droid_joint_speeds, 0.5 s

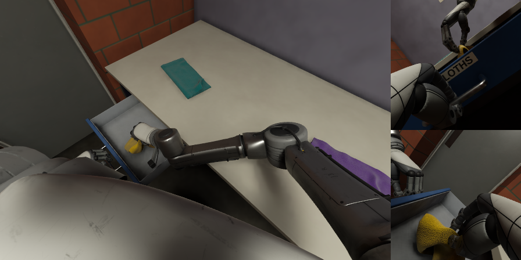R joints 62 -4 -104 87 -4 -36 73, 343 368 808, 14 33 -93, 14 93 35, 0, tips 19 49 131, 25 66 136, 6 65 136, -11 59 132. L joints -46 34 10 86 -36 49 56, 222 504 717, 48 -21 -85, -78 33 -53, 0, tips 19 -50 131, 19 -59 135, 6 -54 133, -11 -57 131. Torso joints 747. Base. Head 22 58. Camera 116 30 1431, 49 20 -85, 37 -93 0

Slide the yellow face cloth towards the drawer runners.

[-0.03, 0.01, 0.01, 0.00, 0.04, 0.00, -0.05, 1.00, 0.000, 0.003, -0.001, 0.000, 0.000, 0.000, -0.001, -0.004, -0.001, 0.000, 0.000, 0.000, 0.00, 0.00, 0.00, 0.01, 0.00, 0.00, 0.00, 1.00, 0.000, 0.000, 0.000, 0.000, 0.000, 0.000, 0.000, 0.000, 0.000, 0.000, 0.000, 0.000, -0.002, 0.000, 0.000, 0.000, 0.00, 0.00]
